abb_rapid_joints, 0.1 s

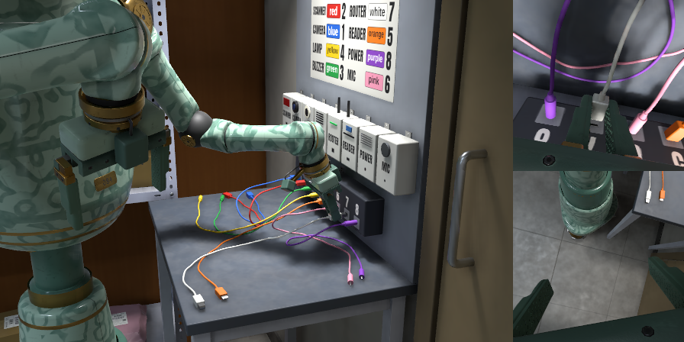R joints 75 59 -69 114 -114 116 -142, 358 -232 1165, -24 26 -93, 39 91 16, 110. L joints 13 30 -8 88 44 -97 76, 460 430 909, 28 25 -93, -64 77 1, 16. Torso joints 481. Base. Camera 766 -740 1394, -38 88 -30, 92 39 -2
T_ROB_R: MoveAbsJ [75.0,59.3,-69.4,113.8,-113.8,116.1,-141.9], vmax, fine, tool0;
T_ROB_R: g_MoveTo 110.0;
T_ROB_L: MoveAbsJ [12.8,29.9,-7.8,88.5,44.0,-96.6,75.8], vmax, fine, tool0;
T_ROB_L: g_MoveTo 15.9;
Set_torso [481.1];
Set_base [0.0,0.0,0.0];

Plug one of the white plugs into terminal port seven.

T_ROB_L: MoveAbsJ [13.8,30.1,-7.9,87.0,44.0,-95.8,74.9], vmax, fine, tool0;
T_ROB_L: g_MoveTo 0.0;
